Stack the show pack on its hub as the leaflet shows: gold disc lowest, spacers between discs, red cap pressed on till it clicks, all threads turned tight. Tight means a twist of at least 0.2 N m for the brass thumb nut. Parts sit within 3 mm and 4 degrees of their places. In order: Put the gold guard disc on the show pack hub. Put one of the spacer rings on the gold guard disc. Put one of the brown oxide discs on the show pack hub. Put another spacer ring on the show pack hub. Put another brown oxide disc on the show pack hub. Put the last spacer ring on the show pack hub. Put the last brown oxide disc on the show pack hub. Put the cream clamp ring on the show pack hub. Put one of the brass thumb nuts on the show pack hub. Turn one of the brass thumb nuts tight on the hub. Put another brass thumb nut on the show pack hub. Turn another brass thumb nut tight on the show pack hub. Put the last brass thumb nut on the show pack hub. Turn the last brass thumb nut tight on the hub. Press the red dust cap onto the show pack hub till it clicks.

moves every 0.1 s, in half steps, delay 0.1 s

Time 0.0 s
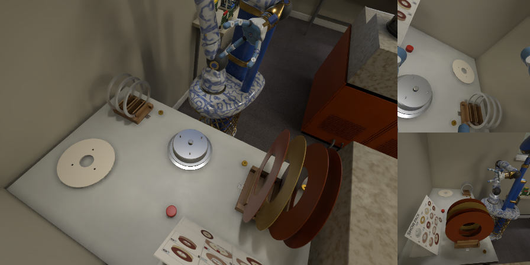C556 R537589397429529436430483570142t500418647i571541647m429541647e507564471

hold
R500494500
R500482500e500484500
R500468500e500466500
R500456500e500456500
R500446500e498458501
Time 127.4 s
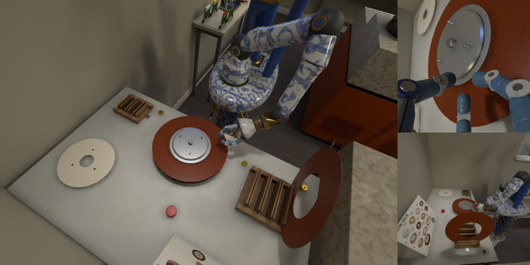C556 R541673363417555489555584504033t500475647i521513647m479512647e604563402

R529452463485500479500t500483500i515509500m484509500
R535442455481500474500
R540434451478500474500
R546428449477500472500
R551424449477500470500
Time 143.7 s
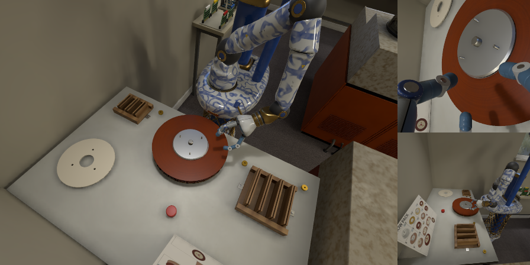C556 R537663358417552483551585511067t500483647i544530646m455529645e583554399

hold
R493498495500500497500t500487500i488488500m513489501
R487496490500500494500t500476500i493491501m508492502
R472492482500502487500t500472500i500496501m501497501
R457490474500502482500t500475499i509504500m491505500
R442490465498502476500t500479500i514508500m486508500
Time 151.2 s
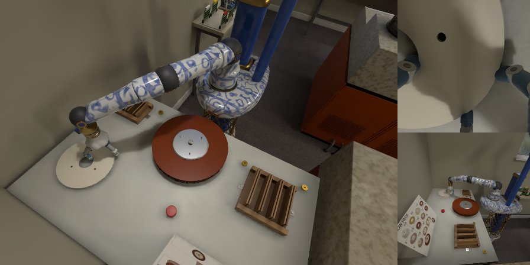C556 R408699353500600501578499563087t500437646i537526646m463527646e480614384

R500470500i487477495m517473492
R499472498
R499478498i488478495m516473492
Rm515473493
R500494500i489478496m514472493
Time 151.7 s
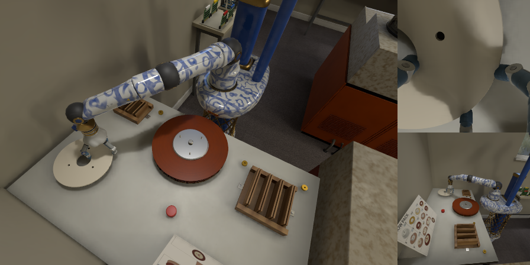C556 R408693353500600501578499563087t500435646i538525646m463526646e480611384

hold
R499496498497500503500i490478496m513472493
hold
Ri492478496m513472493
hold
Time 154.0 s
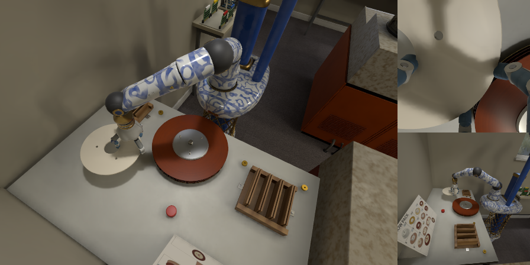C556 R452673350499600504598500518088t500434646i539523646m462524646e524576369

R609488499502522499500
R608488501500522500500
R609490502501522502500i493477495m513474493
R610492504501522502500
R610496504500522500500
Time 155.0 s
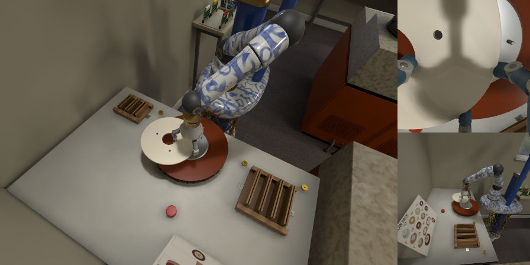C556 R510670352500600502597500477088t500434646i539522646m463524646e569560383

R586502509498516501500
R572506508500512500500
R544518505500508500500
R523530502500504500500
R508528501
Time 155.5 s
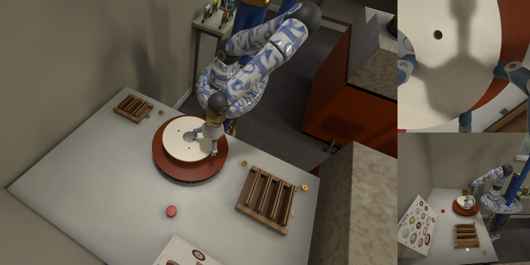C556 R526675353500600500594500467088t500434646i539522646m463524646e578560388

R501518502
R498508501
hold
hold
R500498500
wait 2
R500498500
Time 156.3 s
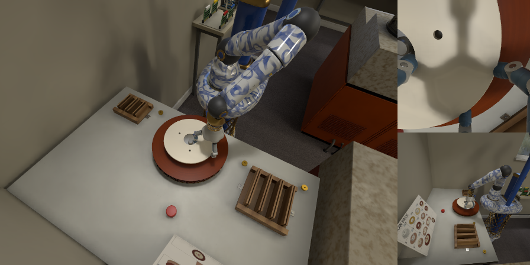C556 R526677353501600500594499467088t500434646i539522646m463524646e578561386

R500498500503500503500
hold
hold
R502502499
R502506499501502502500
R503508500
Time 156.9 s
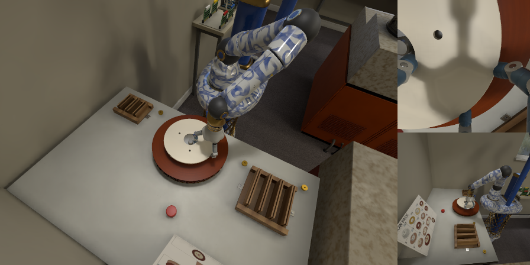C556 R527678353500600501594500467088t500434646i539522646m463524646e578563386

R503508500500502503500
R500508500
R500510500t500537498i492478495
R500510500
R501508502
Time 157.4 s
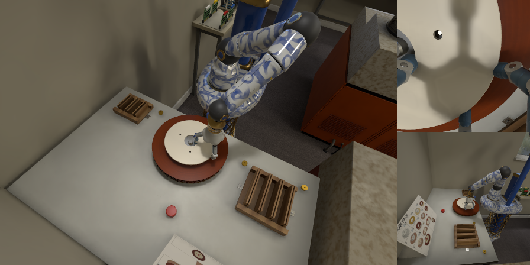C556 R527681353500600501594500466088t500434646i539522646m463524646e579564384

R500508500
R500510500
R500508500
R500506500
hold
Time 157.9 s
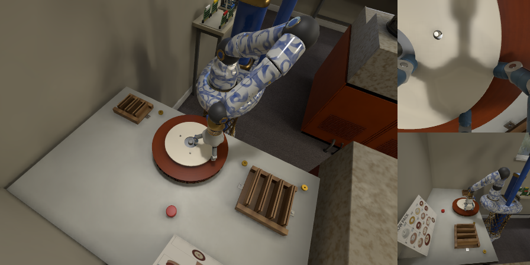C556 R527684353500600501594500466088t500434646i539522646m463524646e578566383

hold
R498502501500500497500t500519501i494491499m508488498
Rt500501500i500500501m500500501
Rt500499500i501500500m499500500
Rt500498500i502500500m498500500
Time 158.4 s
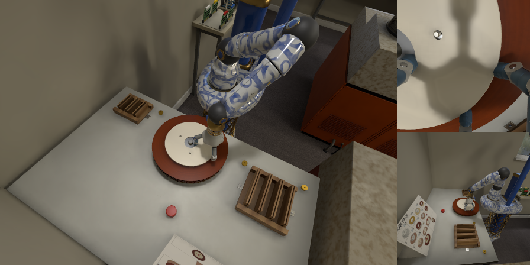C556 R527684353500600501594500466090t500433645i540524647m462526647e578566383

Rt500498500i502500499m498500499
Rt500497500i503500500m497500500
Rt500494500i512506500m487505500
R500498500t500492500i518509499m483507500
R498488501i513507499
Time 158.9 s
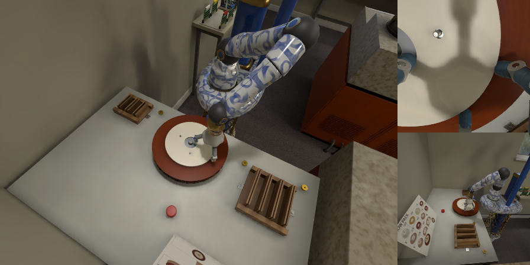C556 R527684353500600501594501466104t500429645i548527647m454528647e578566383

R498478501t500496501i505503500m493503500
R498468501t500499500
R500458500
R500454500t500502500
R500456500t500505501
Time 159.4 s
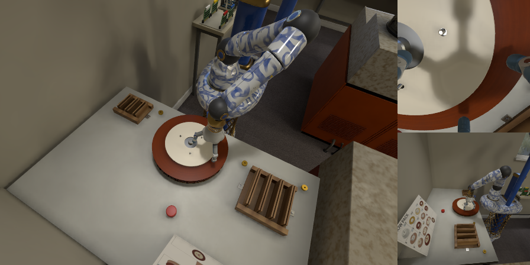C556 R527676353501600501594500466121t500425646i556532647m444533647e579560388

R500466500t500506501
R500478500t500506500
R500490500t500506500
R500496500
hold
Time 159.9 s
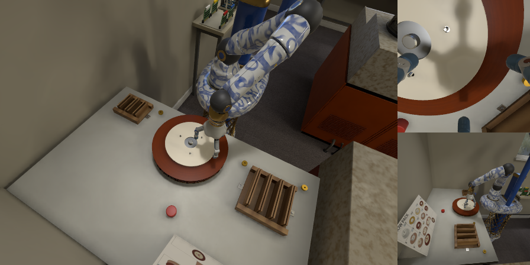C556 R527669353501600501594500466115t500434647i556532647m444533647e579558391

hold
R500502497497502500500t500501500i498499500m502498500
R502506493493506498500t500507500i493496500m507496500
R502510487489512496500t500511500i490494500m510494500
R505514481485518494500t500510500i490494500m511494500
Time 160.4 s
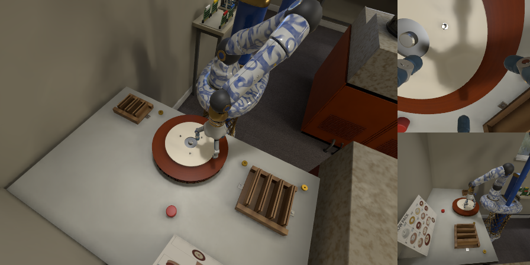C556 R528671351502600496592497462101t500441647i550529647m450529647e578557391

R511518473478528492500t500507500i490494500m511494500
R517518462471538490500t500504500i490494500m511494500
R525514455467548489500t500505500i490494500m510494500
R534508448465558490500t500506500i489494500m510494500e509494514
R544502450465568490500t500509500i489494500m510494500e529498525
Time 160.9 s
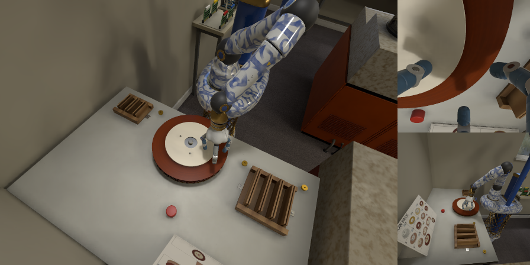C556 R533675340504595470571476433071t500451647i535520647m465520647e576556392

R555496454468578490500t500512500i495498500m504497500e545500538
R564494467471588488500t500512500i495497500m504497500e555498550
R572494483473596483500i499499500m501500500e552496556
R575500505479600478500t500505498i489494497m511494497e531490550
R575510521488602473500t500502500i498499500m502499500
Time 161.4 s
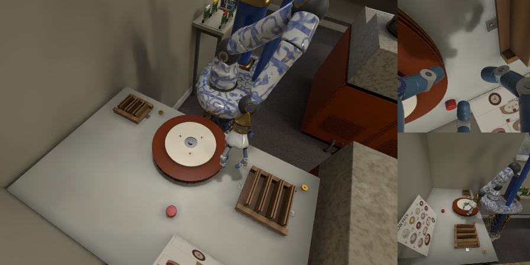C556 R550674333482586453498452412048t500466646i527515646m473516646e587554403

R567516530497598471500t500505499i495498499m504498499
R557518530505592469500t500512497i488493495m511494496
R546516527513582468500t500499500i502501500m499501500
R537512519517568467500t500498502i506503502m495503502
R532508513520558465500
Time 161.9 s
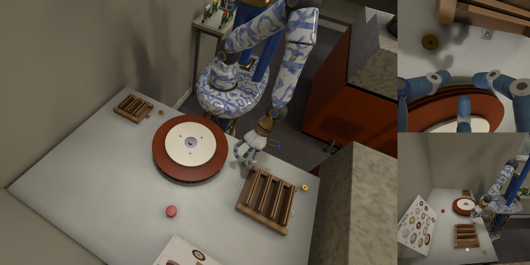C556 R564679341476594477424467444039t500470646i522513645m477514645e575550399

R528504508520550465500
R521504503520544468500
R517508501518538472500
R510522499513528478500
R504534499507516486500
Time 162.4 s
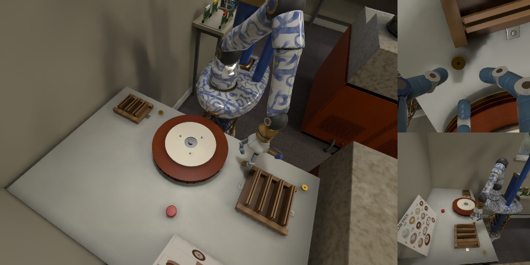C556 R571682344497600498403496476045t500469647i526515647m473516647e561552390

R500534497504506492500
R499524498
hold
hold
hold
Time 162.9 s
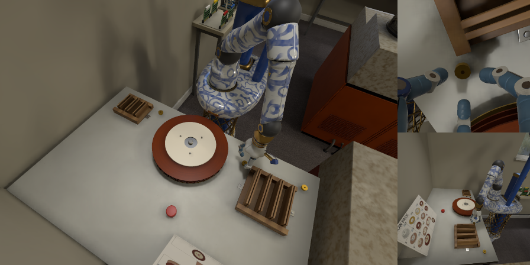C556 R571687344500600500402500479045t500469647i526515647m473516647e560555385

R500502500500504500500t500502500i499499500m501499500
R500504500500508500500t500507498i493496498m507496498
R500508500500512500500t500503500i498499500m502499500
R498512501500518500500t500504499i495498499m504497499
R498518501500526500500t500499501i501501501m499500501
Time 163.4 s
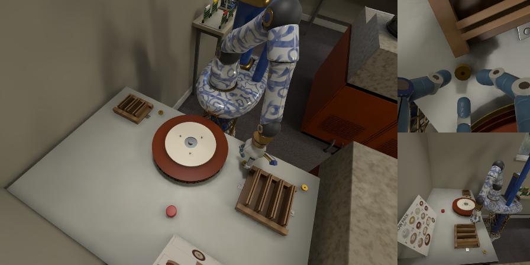C556 R571689344500600500401500488036t500474646i523513646m477514646e561556384

R500520503498530501500t500499500
R500520503498532501500
R500522503500530500500
R500526503499524498500
R498528501500516500500
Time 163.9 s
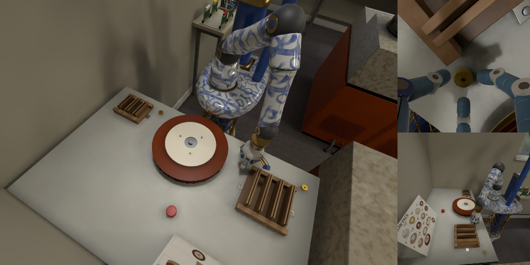C556 R571695344500600500401500515038t500473646i523514647m477513647e565560382

R498526501500508500500
R500520500
R500512500
hold
hold
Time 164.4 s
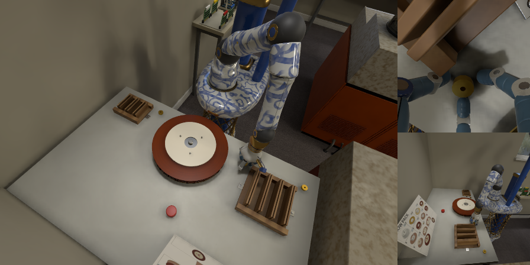C556 R571699344500600500402500518038t500473646i523514646m476513646e566563379

Rt500505500i495497500m505498500
Rt500511500i491494500m509495500
Rt500508500i493495500m508496500
Rt500509496i488493494m512493495
Rt500517491i478487486m522487487
Rt500524486i470483478m529483479
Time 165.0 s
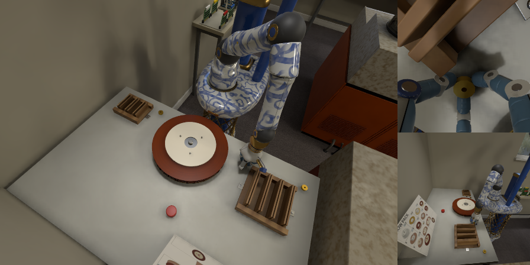C556 R571699344500600500402500518021t500482646i516509646m483510646e566563379

Rt500523487i472484480
hold
Ri473484481
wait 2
R498494501
R498482501500498500500
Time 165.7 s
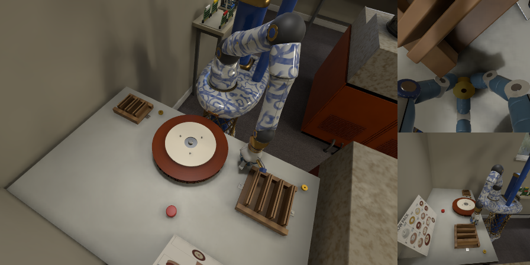C556 R571699344500600500402500518020t500483645i515509645m484509645e565563379

R498462501498492501500
R497446505497486503500
R492426509494472502500
R486412514491460502500
R480402520491452502500
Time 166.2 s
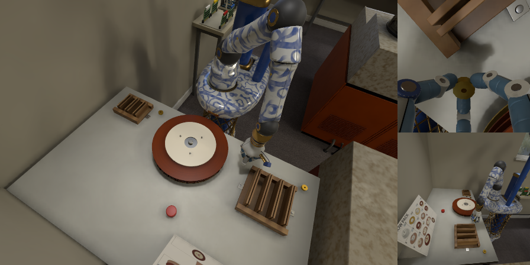C556 R570685346499600496400499502019t500483645i515509645m484509645e562550391

R475398523491446505500
R468398527491442508500
R461400528489440509500
R454404529489434512500
R446406529487426516500
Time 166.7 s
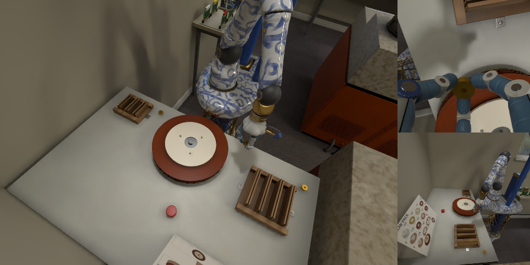C556 R562658352499599485412492453019t500483645i515509645m484509645e549536419

R441414526487416519500
R436420523488406520500
R436436514490400522500
R438452510491396523500
R441468505491394521500
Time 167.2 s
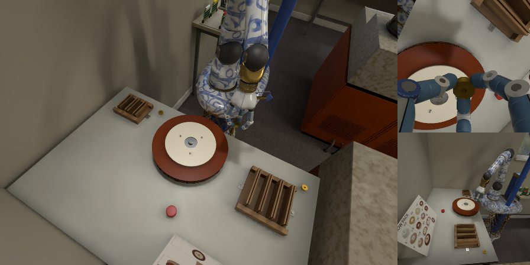C556 R546638357501596472479473406019t500483645i515509645m484509645e541533444

R443482504493394519500
R443498504493394519500
R443510504490394519500
R442522499490394522500
R439530496492396525500
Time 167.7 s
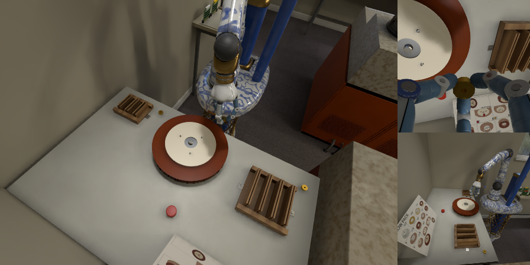C556 R531636358514595471569470435019t500483645i515509645m484509645e537533443

R437546488496398529500
R437560478501404533500
R442574468510420531500
R448584463516438526500
R455588462518454521500
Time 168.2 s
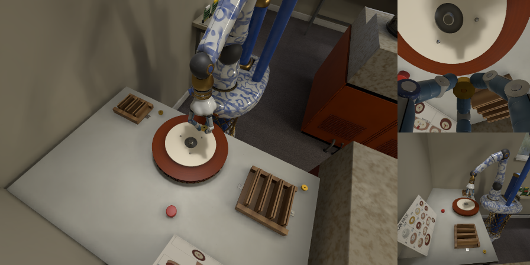C556 R514652353510598486599492510019t500483645i515509645m484509645e545539409

R460582465517466517500
R470570470513476512500
R479556478508484509500
R490538488504492505500
R495522494501496502500
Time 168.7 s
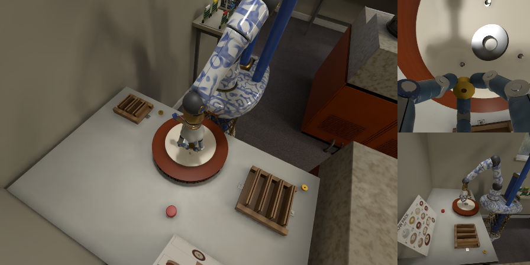C556 R506670346501600500594499535019t500483645i515509645m484509645e544551388

R499510498
hold
R500500500498500501500
hold
hold
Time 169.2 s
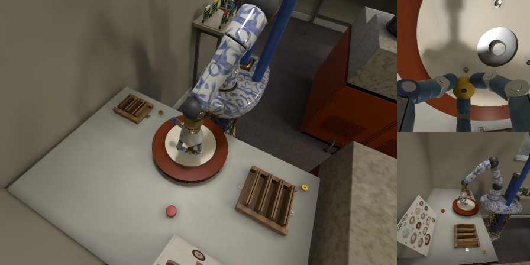C556 R505673346500600500593500536019t500483645i515509645m484509645e544551387

R501506502e490500501
R501516504e483502499
R500522506e479504497
R501524504e478506495
R501522502e481506495
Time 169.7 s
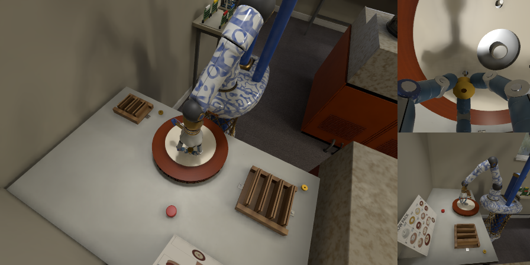C556 R505676346500600500593500536019t500483645i515509645m484509645e540552387

R500516500e485504494
R500512500e490504495
R500510500
R501510502
R501512502
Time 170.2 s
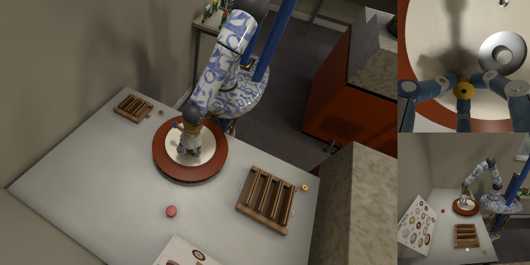C556 R505680346500600499594500535019t500483645i515509645m484509645e538553385

R500512500
hold
hold
R501506502
R501500502
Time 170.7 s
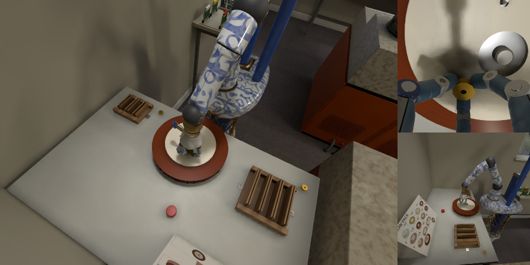C556 R505680346500600499594500535019t500483645i515509645m484509645e538553385

R501496502
R501492502
hold
R498496501
hold
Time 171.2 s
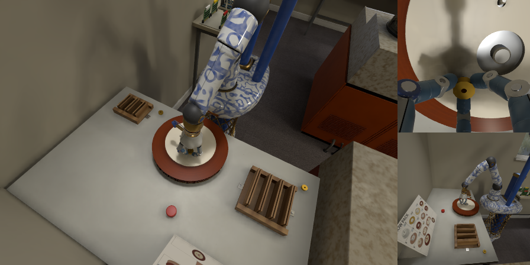C556 R506679347500600500593500535019t500483645i515509645m484509645e538552386

hold
R500500500
R498502501
R498504501
R500506500
R500508500
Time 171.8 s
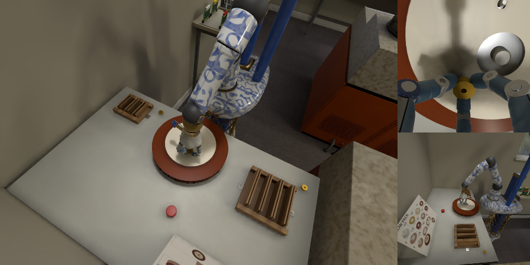C556 R505679347500600500594500535019t500483645i515509645m484509645e537553386

R500508500
R500508500
R500506500
hold
hold
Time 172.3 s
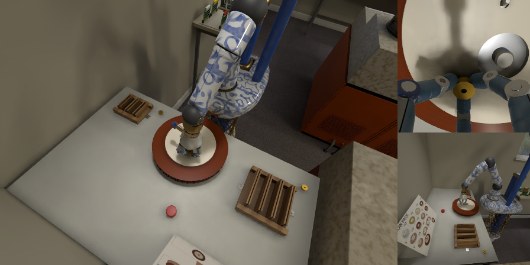C556 R505681347500600500594500535019t500483645i515509645m484509645e537553385

R500502500500516500500
R500502500500538500500
R500502500500570500500t500521488i473485481m527482480
R501502502502596499500e534512484
R501502502502610499500
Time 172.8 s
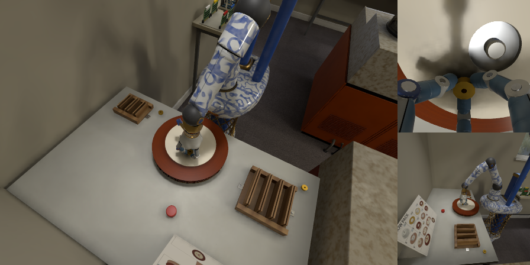C556 R505681347500600500599500489019t500483645i515509645m484509645e541555383

R500502500500614500500
R501502502500614500500e540518482
R501502502500612500500
R503502500500614500500
R501502502499616498500e538524483
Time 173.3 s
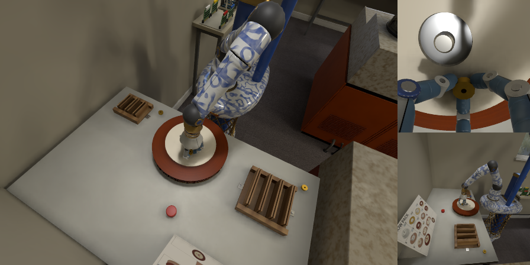C556 R505681347499600500541500409019t500483645i515509645m484509645e551559379

R500502500500614497500
R502500499502614499500
R503500500500614500500e537528485
R503502500500614500500
R500500500500612500500e532530486
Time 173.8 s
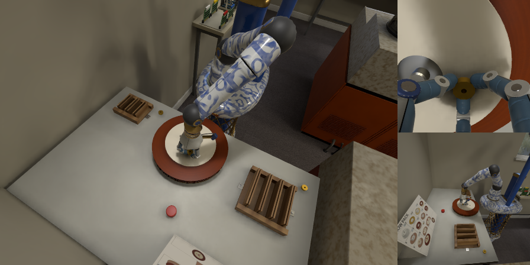C556 R506681347500600500441500419019t500483645i515509645m484509645e561566375

R500500500499612498500
R502500499500612500500e531530487
R500500500500612500500
R502500499500612500500e527532488
R500500500499612498500
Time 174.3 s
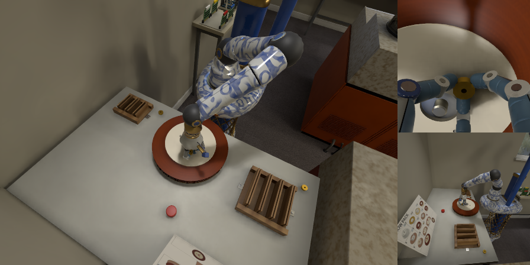C556 R505681347500600500400500510019t500483645i515509645m484509645e568574372

R500500500500612500500e524530491
R500500500500612500500
R500500500500610500500e522530492
R500498500500612500500
R500498500500612500500i473484482m528484480e519528495
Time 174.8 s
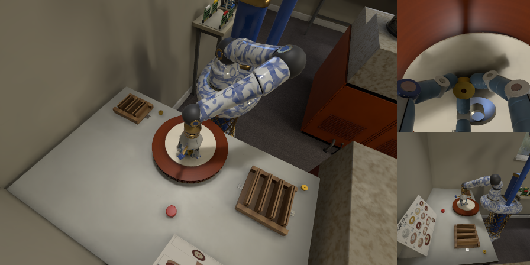C556 R505681346500600500458500591019t500483645i515509645m484509645e574581370

R500498500500612500500
R500498500500612500500e513524494
R500498500500612500500
R498498501500612500500e512524495
R498498501500606500500
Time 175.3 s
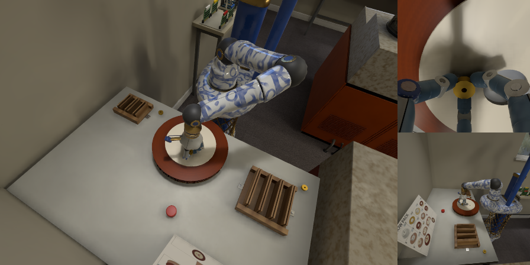C556 R505681346500600500557500582020t500483645i516508645m485510645e577588368

R500498500500566500500i471485480m527482479
R500498500500524500500
hold
hold
Rt500516492i478489487m521486486
Rt500506497i492496496m508495496
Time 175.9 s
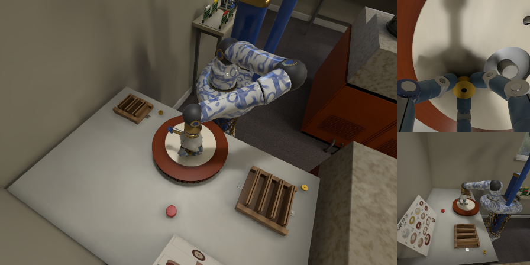C556 R505681347500600500578500562020t500482645i516509646m484509645e578589368

Rt500499500i501500500m500501500
R500498500499496498500t500499500i501500500m499501500
R500498500500482500500t500499500i501501500m499501500
R500498500500462500500t500498500i501501500m499500500e500498500
R500498500500432500500t500495500i504502500m496502500
R500500500500408500500t500494500i505503500m495502500
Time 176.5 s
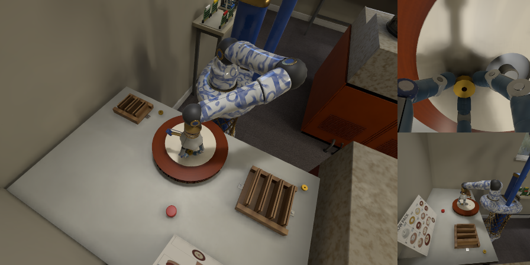C556 R505681346500600500557500582028t500478646i519511646m482511646e577588368

R501500502500396500500t500496501m496502501e492478506
R501498502498392501500t500498501m497501501
R501500502500390500500t500499501e490478506
R500500500500392500500t500499500
R499500498500392500500m499501500e485476504
